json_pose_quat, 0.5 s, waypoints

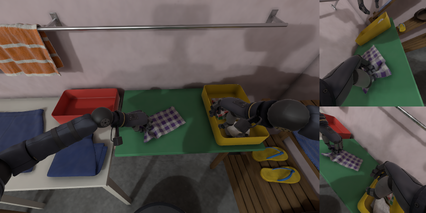R 434 -213 973, 10 13 -99, 92 37 15, 35, tips 15 22 124, 21 72 125, 4 72 125, -12 72 122, -27 74 110. L 473 66 834, 9 -19 -98, -42 88 -21, 0, tips 16 -44 121, 21 -58 124, 4 -59 124, -13 -55 122, -27 -57 109. Base. Head 0 50. Camera 126 0 1417, 64 0 -77, 0 -100 0
{"right": {"position": [0.434, -0.213, 0.973], "rotation": [0.006, 0.554, 0.828, 0.085], "gripper": 0.035, "thumb": [0.015, 0.022, 0.124], "index": [0.021, 0.072, 0.125], "middle": [0.004, 0.072, 0.125], "ring": [-0.012, 0.072, 0.122], "little": [-0.027, 0.074, 0.110]}, "left": {"position": [0.473, 0.066, 0.834], "rotation": [0.024, -0.220, 0.970, -0.104], "gripper": 0.000, "thumb": [0.016, -0.044, 0.121], "index": [0.021, -0.058, 0.124], "middle": [0.004, -0.059, 0.124], "ring": [-0.013, -0.055, 0.122], "little": [-0.027, -0.057, 0.109]}, "base": [0.000, 0.000, 0.000], "head": [0.000, 0.874]}

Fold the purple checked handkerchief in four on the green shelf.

{"right": {"position": [0.435, -0.213, 0.973], "rotation": [0.005, 0.554, 0.828, 0.085], "gripper": 0.034, "little": [-0.027, 0.075, 0.110]}, "left": {"position": [0.473, 0.065, 0.837], "rotation": [0.023, -0.220, 0.970, -0.102], "thumb": [0.016, -0.052, 0.118], "index": [0.020, -0.049, 0.122], "middle": [0.004, -0.055, 0.123], "ring": [-0.013, -0.053, 0.122], "little": [-0.027, -0.056, 0.109]}, "head": [0.002, 0.874]}
